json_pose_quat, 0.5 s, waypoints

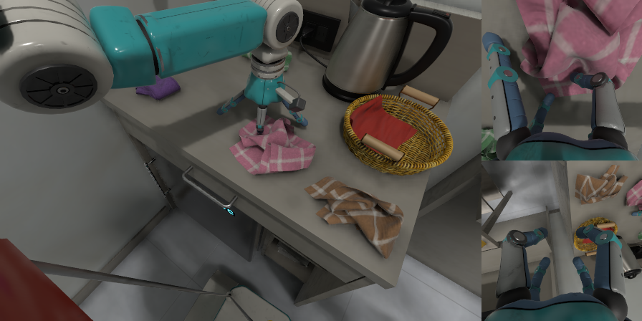R 360 -199 334, 33 8 -94, 82 48 33, 59, tips 0 -36 123, 37 0 123, 0 36 123, -37 0 123. L 484 193 143, 0 0 -100, -93 -36 0, 38, tips 0 26 123, 93 0 111, 0 -26 123, -96 0 109. Base. Head 31 54. Camera 138 38 514, 50 30 -81, 52 -85 0
{"right": {"position": [0.360, -0.199, 0.334], "rotation": [0.126, 0.497, 0.850, 0.120], "gripper": 0.059, "thumb": [0.000, -0.036, 0.123], "index": [0.037, 0.000, 0.123], "middle": [0.000, 0.036, 0.123], "ring": [-0.037, 0.000, 0.123]}, "left": {"position": [0.484, 0.193, 0.143], "rotation": [0.000, -0.825, 0.564, -0.001], "gripper": 0.038, "thumb": [0.000, 0.026, 0.123], "index": [0.093, 0.000, 0.111], "middle": [0.000, -0.026, 0.123], "ring": [-0.096, 0.000, 0.109]}, "base": [0.000, 0.000, 0.000], "head": [0.548, 0.951]}

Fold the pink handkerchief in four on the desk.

{"right": {"position": [0.359, -0.199, 0.334]}, "left": {"position": [0.484, 0.193, 0.138], "rotation": [0.000, -0.825, 0.565, 0.000], "gripper": 0.031, "thumb": [0.000, 0.019, 0.124], "index": [0.096, 0.000, 0.109], "middle": [0.000, -0.020, 0.124]}}
